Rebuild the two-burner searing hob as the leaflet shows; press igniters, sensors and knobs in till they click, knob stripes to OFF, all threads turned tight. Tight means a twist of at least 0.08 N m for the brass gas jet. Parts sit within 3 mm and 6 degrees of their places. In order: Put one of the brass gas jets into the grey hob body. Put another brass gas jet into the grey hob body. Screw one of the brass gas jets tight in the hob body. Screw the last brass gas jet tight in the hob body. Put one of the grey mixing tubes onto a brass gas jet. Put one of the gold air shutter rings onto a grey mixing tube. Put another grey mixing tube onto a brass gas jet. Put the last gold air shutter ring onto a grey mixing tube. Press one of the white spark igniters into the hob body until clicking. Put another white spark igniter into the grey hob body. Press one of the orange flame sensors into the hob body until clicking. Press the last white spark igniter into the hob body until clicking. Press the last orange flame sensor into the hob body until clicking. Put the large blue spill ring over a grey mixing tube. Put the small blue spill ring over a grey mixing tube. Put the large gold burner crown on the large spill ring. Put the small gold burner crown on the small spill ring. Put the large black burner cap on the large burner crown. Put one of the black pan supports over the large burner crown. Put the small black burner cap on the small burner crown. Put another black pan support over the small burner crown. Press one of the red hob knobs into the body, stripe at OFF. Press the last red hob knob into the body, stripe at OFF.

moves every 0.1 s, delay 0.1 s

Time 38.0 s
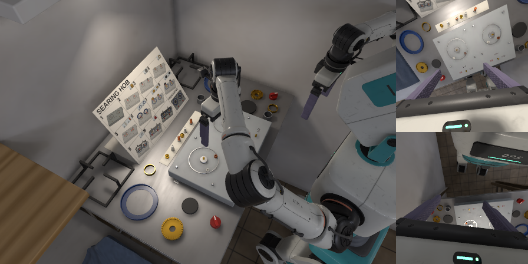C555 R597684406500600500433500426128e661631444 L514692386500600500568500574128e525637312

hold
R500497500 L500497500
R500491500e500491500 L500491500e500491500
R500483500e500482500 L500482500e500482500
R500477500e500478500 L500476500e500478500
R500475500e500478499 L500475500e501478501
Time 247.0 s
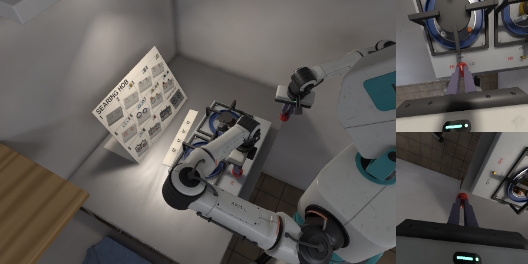C555 R586725430506597524403500525011e653656437 L534735372500600500548500588011e489647315

R486502494500481500500
R485502494500481500500
R485502494500481500500
R485502494500481501500
R485502494500481501500
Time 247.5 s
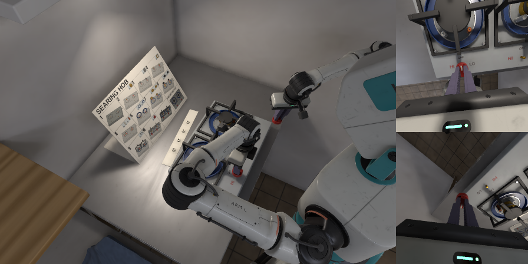C555 R578726426497597525401500489011e650657437 L534735372500600500548500588011e489647315

R486503493500481500500
R486503494500482500500
R485502494500482500500
R485502493500481500500
R486502493500481500500
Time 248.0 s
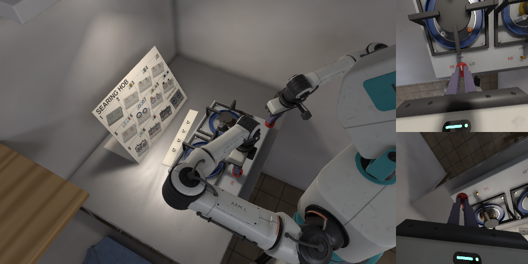C555 R570728423489597522411500455011e647658437 L534735372500600500548500588011e489647315

R486502493500481500500
R486503493500481500500
R486505493500481500500
R487506494500481500500
R489508494500482501500
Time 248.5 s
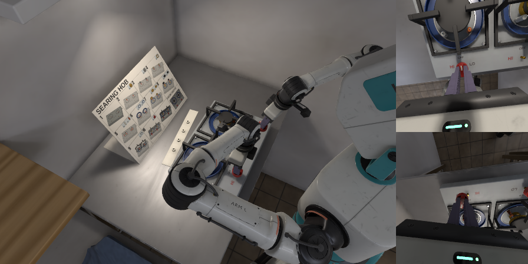C555 R562730419482597517433500426011e644660437 L534735372500600500548500588011e489647315

R492512495500485501500
R495514497500489500500
R497509499
hold
R500500500500500500500
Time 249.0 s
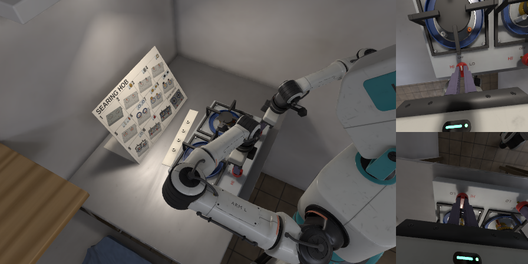C555 R558735417478597512453500412011e643664437 L534735372500600500548500588011e489647315

hold
hold
R500504500 L500503500500499500500
R500507499500499500500 L500506501500498499500
R500509499 L500508501
R500509500 L500509500
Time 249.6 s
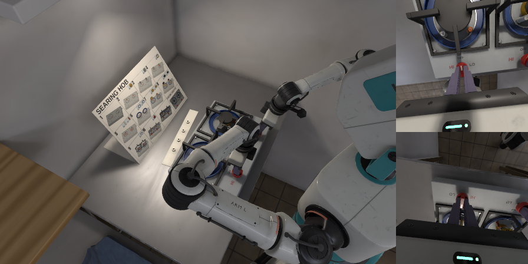C555 R558737417478597512453500411011e643665437 L534737372501600500546500589011e489647316

R500509500 L500509500e501500503
R501510500 L500510500
R500510500 L500509500
R500510501 L500511500
R500511501 L500512500
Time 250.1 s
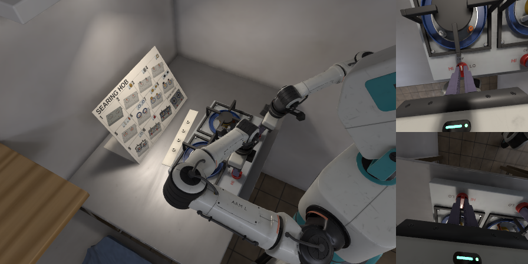C555 R558740417477597512453500412011e643667437 L534740372500600500546500589011e489648317

L500511500
hold
R500510500499500499500
hold
R500509500 L500510500
R501504500 L500504500
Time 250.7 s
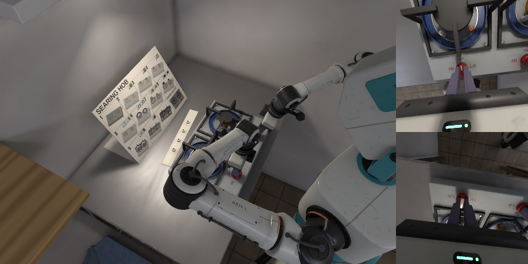C555 R558741417477597512453500411011e642667437 L534741372500600500546500589011e489648317

R501499500 L500499500
R502498500 L500498500
hold
hold
R502498500500500499513 L500498500500500500513
hold
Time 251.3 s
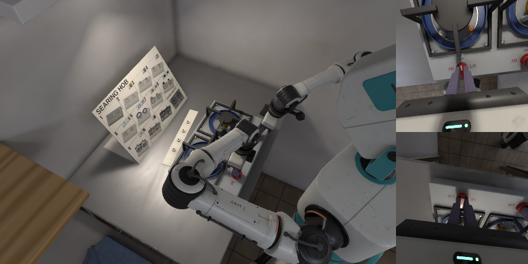C555 R558741417478597512453500411011e643667437 L534741372500600500546500589011e489648317

hold
hold
hold
hold
R499494500 L500494500
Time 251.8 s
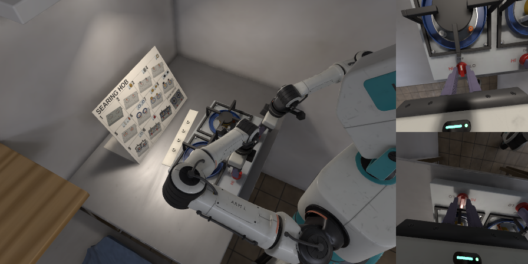C555 R558740417478597512453500411024e643667437 L534740372500600500546500589024e489648316

R499483500 L500484500
R501474498499500499540 L501474498500500500540
R503469496498500496540 L501468494500500500540
R506465492497500494540 L502465488500500500540
R510462484496500493540 L504463481499500500540e500482478
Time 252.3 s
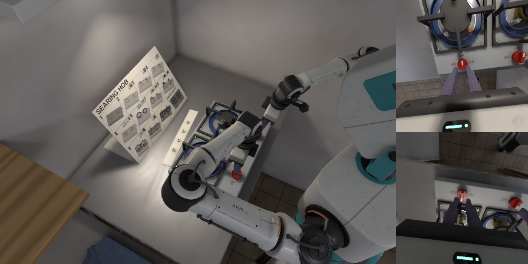C555 R559728416482598510454500411024e642662436 L534728370500600501546499589036e489644313

R514461479495500492540 L505461476499500500523e502481476
R515461478495500491523 L505461475e501484474
R513468480496500491500 L504469478e501488478
R509480485496500492500 L503480484
R506491492497500494500 L502490491
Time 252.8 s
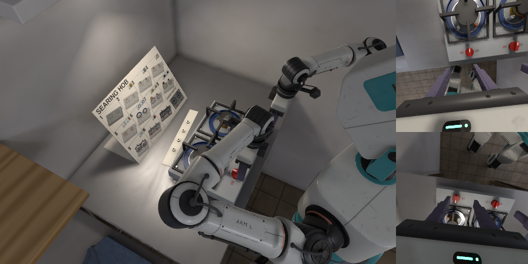C555 R566709405496600502454500411070e638651434 L536709358500600501546500589070e490635300

R503497497 L501497497
hold
hold
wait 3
R500501501
hold
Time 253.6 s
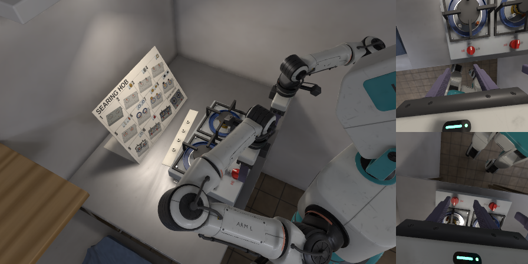C555 R567707404500600500454500411070e636650433 L536707357500600500546500589070e490635298

hold
hold
hold
hold
hold
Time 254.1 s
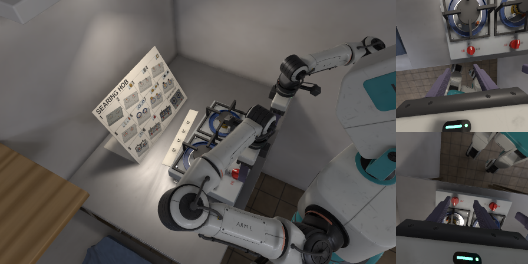C555 R567707404500600500454500411070e636650433 L536707357500600500546500589070e490635298

hold
hold
hold
hold
hold
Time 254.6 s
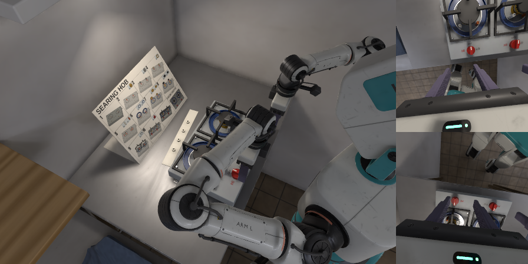C555 R567707404500600500454500411070e636650433 L536707357500600500546500589070e490635298

done
